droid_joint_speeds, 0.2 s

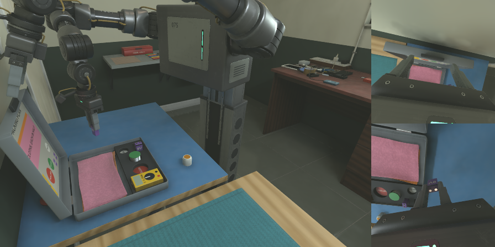R joints 101 22 -114 112 -68 2 -7, 471 -164 914, 1 0 -100, 9 -100 0, 25. L joints 121 -8 -114 63 -63 20 -31, 666 -35 1156, 40 -12 -91, -29 -96 0, 92. Torso joints 746. Base. Camera 721 606 1329, -60 -63 -49, -72 69 0

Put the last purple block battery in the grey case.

[0.01, -0.11, 0.02, 0.24, 0.01, -0.10, -0.33, 1.00, 0.00, 0.01, 0.01, 0.02, 0.00, -0.01, 0.01, 0.16, 0.000, 0.000, 0.000, 0.00]
